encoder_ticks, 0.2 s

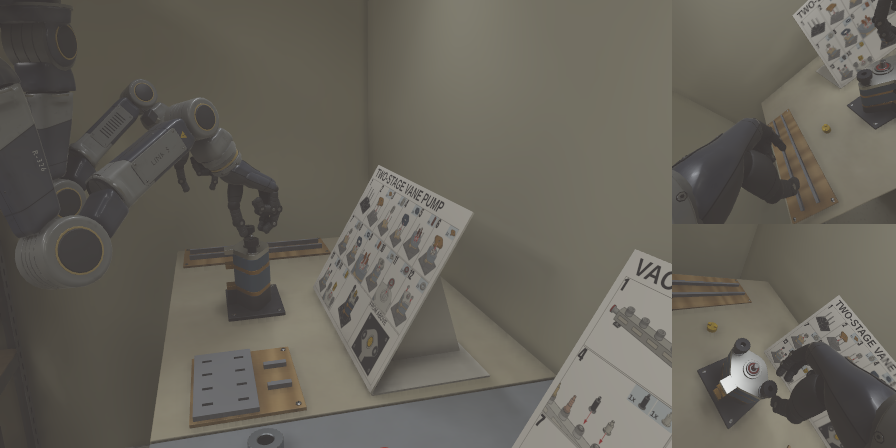R joints 2 22 -45 101 4 -81 20, 444 39 1027, -1 0 -100, 89 45 0, 29, tips 15 25 124, 24 68 125, 6 69 125, -10 41 66, -21 39 59. L joints 70 -1 -24 126 26 -96 -36, 342 345 1053, 1 0 -100, -100 -1 -1, 28, tips 15 -17 124, 15 -76 125, 7 -43 74, -10 -40 66, -21 -39 60. Torso joints 750. Base. Camera 379 -959 1308, 21 94 -27, 97 -22 -2
2067,2300,1537,3193,2095,1125,2277,29,15,25,124,24,68,125,6,69,125,-10,41,66,-21,39,59,2842,2034,1778,3484,2340,953,1635,28,15,-17,124,15,-76,125,7,-43,74,-10,-40,66,-21,-39,60,750,0,0,2048

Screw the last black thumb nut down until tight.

2120,2305,1535,3181,2236,1163,2066,33,15,23,124,24,71,125,6,71,125,-10,40,66,-21,39,59,2842,2034,1778,3483,2339,953,1635,28,15,-17,124,15,-76,125,7,-44,73,-10,-40,66,-21,-39,60,750,0,0,2048
